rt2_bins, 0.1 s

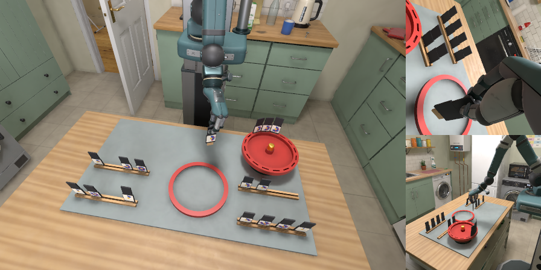R 510 109 1005, 14 -18 -97, 87 49 3, 0, tips 15 40 124, 21 55 125, 4 54 126. Base. Camera 1002 129 1479, -69 -7 -72, -15 99 5

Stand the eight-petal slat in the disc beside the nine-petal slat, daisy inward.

0 117 143 131 128 128 138 255 128 128 128 128 128 128 128 128 128 128 128 128
